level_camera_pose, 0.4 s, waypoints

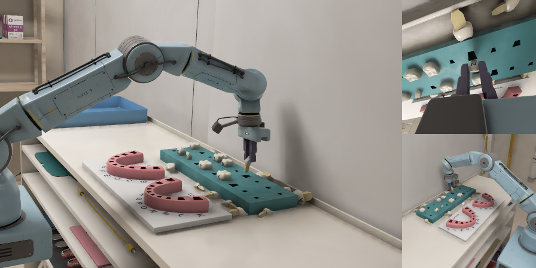R 155 384 1368, 6 100 -6, 45 -8 -89, 16. Base. Camera 471, 1 23 97, 100 -6 0
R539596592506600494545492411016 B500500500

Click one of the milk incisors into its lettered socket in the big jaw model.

R525591577502599489487489401000
